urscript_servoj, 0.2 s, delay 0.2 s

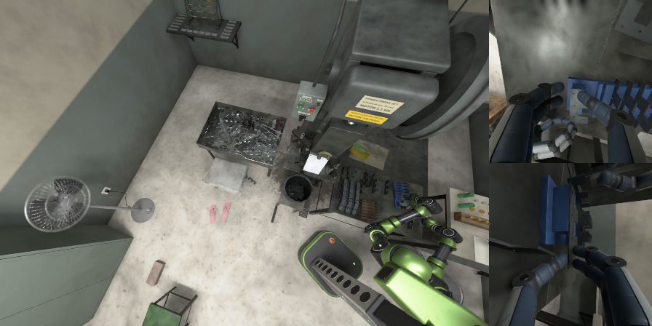R joints -10 26 70 25 -76 -55, 703 38 745, 44 84 -32, 15 29 95, 5, tips 0 -12 145, 12 11 146, -12 9 147. L joints -10 25 95 -21 -94 -137, 625 139 796, -7 -14 -99, 79 60 -14, 20, tips 0 19 146, 12 -18 147, -12 -18 146. Torso joints 472. Base. Camera -281 757 2167, 15 31 -94, 76 -64 -9
servoj([-0.1702, 0.4458, 1.2161, 0.4366, -1.3275, -0.9521]) # right
rq_move(244) # right
set_thumb([0.000, -0.012, 0.145]) # right
set_index([0.012, 0.011, 0.146]) # right
set_middle([-0.012, 0.009, 0.147]) # right
servoj([-0.1810, 0.4390, 1.6531, -0.3626, -1.6450, -2.3858]) # left
rq_move(215) # left
set_thumb([0.000, 0.019, 0.146]) # left
set_index([0.012, -0.018, 0.147]) # left
set_middle([-0.012, -0.018, 0.146]) # left
set_torso([0.472])
set_base([0.000, 0.000, 0.0000])

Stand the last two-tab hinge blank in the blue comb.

servoj([-0.1651, 0.4398, 1.2142, 0.4655, -1.3061, -0.9668]) # right
rq_move(255) # right
set_thumb([0.000, -0.010, 0.146]) # right
set_index([0.012, 0.007, 0.147]) # right
set_middle([-0.012, 0.005, 0.146]) # right
servoj([-0.0286, 0.5403, 1.5906, -0.0212, -1.7566, -2.4445]) # left
set_base([0.000, 0.000, 0.0001])
